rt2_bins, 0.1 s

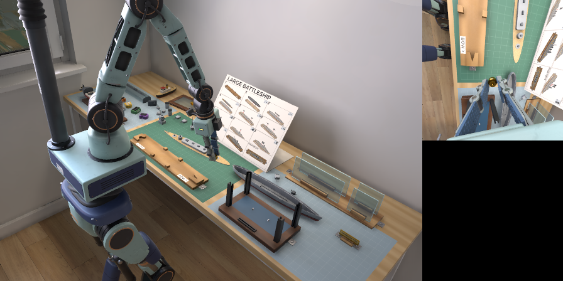R 379 -139 139, 21 -8 -97, 91 37 17, 23. Base. Camera -414 -934 936, 58 60 -55, 73 -68 4

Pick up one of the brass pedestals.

0 125 109 128 127 135 135 227 128 128 128
